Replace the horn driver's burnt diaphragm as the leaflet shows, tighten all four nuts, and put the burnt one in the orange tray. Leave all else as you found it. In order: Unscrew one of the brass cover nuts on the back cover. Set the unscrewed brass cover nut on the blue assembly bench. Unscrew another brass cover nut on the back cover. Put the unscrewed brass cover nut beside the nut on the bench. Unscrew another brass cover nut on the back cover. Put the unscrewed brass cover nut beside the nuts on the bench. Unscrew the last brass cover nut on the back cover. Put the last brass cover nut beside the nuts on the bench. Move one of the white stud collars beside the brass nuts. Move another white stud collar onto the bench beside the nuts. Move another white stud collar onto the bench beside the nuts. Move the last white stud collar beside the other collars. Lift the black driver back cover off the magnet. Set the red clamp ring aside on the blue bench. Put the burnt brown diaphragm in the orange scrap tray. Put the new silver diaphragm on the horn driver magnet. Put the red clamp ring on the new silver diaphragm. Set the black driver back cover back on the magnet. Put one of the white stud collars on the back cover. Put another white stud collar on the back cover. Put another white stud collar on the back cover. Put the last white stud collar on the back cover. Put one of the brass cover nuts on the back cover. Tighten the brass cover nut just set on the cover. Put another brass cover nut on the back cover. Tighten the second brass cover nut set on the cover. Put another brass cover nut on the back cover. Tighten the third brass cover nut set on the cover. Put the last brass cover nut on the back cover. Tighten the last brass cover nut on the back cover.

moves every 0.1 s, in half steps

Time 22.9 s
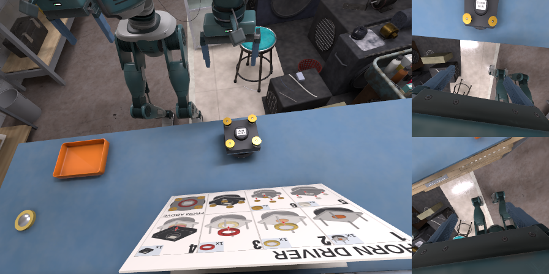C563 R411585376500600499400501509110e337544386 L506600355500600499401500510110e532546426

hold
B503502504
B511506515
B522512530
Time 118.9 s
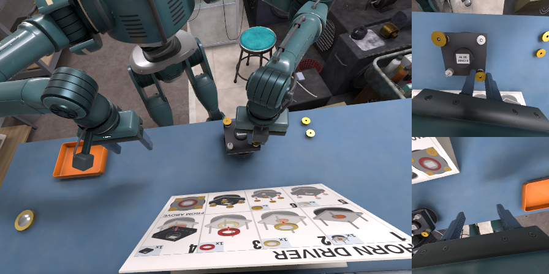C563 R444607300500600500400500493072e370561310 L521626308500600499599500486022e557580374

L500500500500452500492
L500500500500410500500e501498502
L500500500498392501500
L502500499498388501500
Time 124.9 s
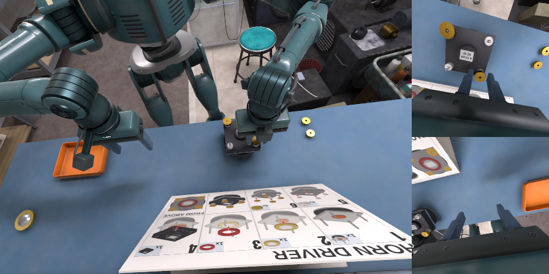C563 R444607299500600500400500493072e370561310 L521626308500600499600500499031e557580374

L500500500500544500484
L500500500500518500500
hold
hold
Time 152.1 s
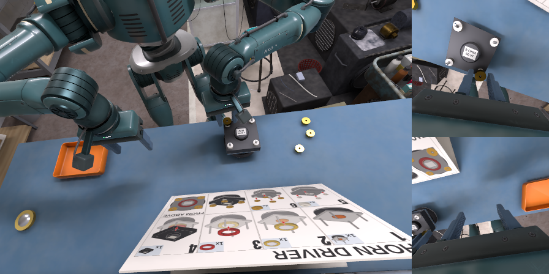C563 R444607299500600500400500493072e370560310 L502626325500600499402499480031e557583375

L500500500500618500500e503486500
L500500500500620500500
L502500499499618498500
L500500500500618497500
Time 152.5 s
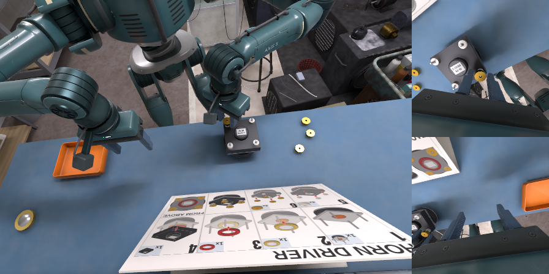C563 R444607300500600500400500493072e370561310 L503626324500600498430501571031e558581375

L500500500502618499500
L500500500500618500500
L500500500500620500500e500492500
L500500500500620500500
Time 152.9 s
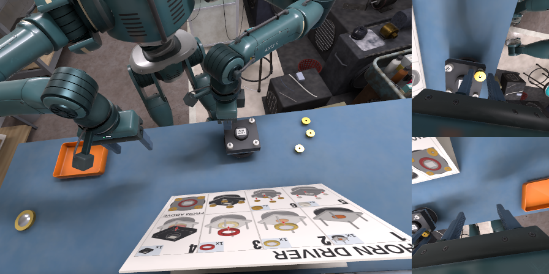C563 R444607299500600500400500493072e370560310 L502626325500600499511501599031e558580375

L500500500500618500500
L500500500499618498500
L500500500499620498500
L500500500500620500500e503488500
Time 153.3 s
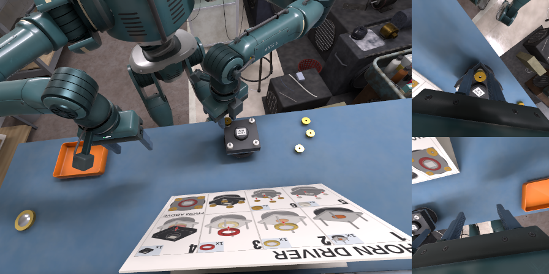C563 R444607299500600500400500493072e370560310 L502626325500600499584501554031e558579375

L500500500502620499500
L500498500502618499500
L500498500500616500500
L500500500500594500500
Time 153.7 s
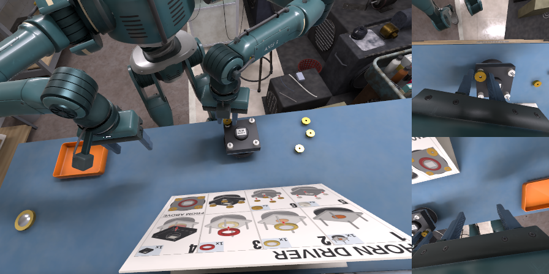C563 R444607300500600500400500493072e370561310 L502626325500600499596500472031e558578375

L500500500500566500484
L500500500500536500500
hold
hold
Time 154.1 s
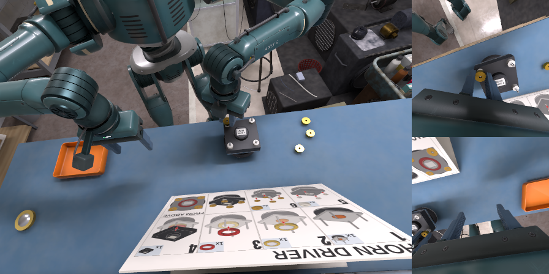C563 R444607299500600500400500493072e370561310 L502626325500600499587499451022e558578375

L500500500500496500500
L500500500500462500492e501494502
L500500500498416501500
L500500500498392501500
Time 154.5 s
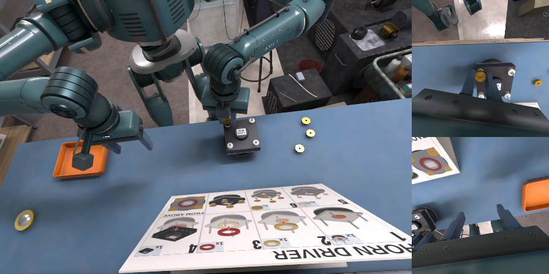C563 R444607300500600500400500493072e370560310 L502626325500600499599500490022e558578375

L500500500500388500500
L500500500500388500500
L500500500500386500500e499500498
L500500500498386501500
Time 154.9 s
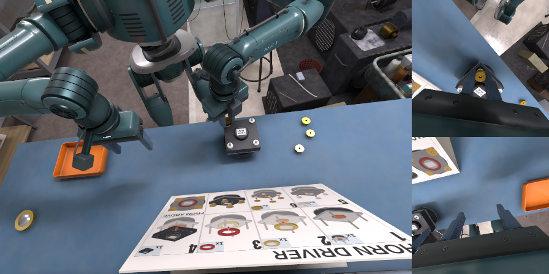C563 R444607299500600500400500493072e370560310 L502626325500600499580500559022e558579375

L500500500498388501500
L500500500498388501500
L500500500498388501500e501502502
L500500500498386501500
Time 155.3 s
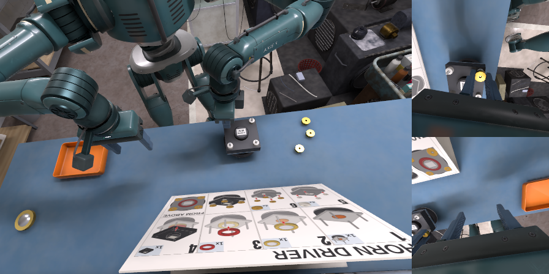C563 R444607299500600500400500493072e370560310 L502626324500600499499501600022e558580375

L501500502498386501500
L501500502498386501500e501502502
L501500502500386500500
L501500502501386502500
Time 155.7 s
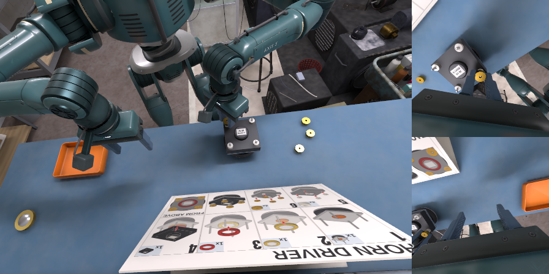C563 R444607299500600500400500493072e370560310 L502626324500600499432501573022e557580375

L501500502501386502500
L501500502500388500500
L501500502500386500500e501502502
L500500503498388501500
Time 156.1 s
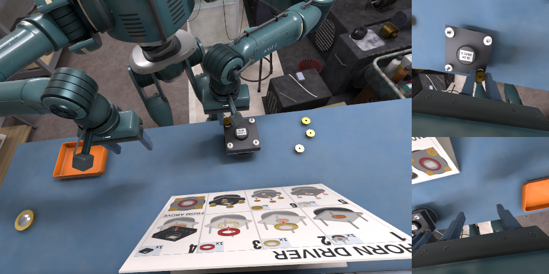C563 R444607299500600500400500493072e370560310 L502626324500600499401500487022e557582375

L500500503498386501500
L500500503501386502500
L498500501501388502500e501504502
L498500501498388501500
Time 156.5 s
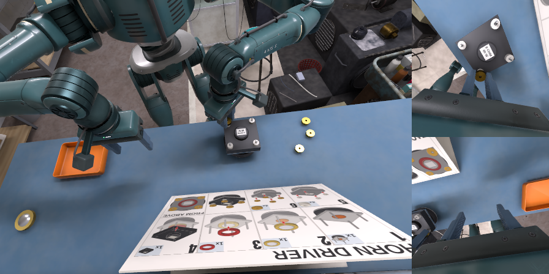C563 R444607299500600500400500493072e370560310 L503626324500600499444499417022e557583375

L498500501498388501500
L498500501498388501500
L498500501498390501500e503504503
L498500501498426501500
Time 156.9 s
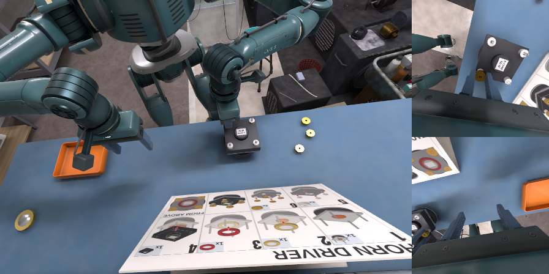C563 R444607299500600500400500493072e370560310 L503626324500600499514499401022e557585375

L498500501498468501500
hold
hold
L498500501500502500510
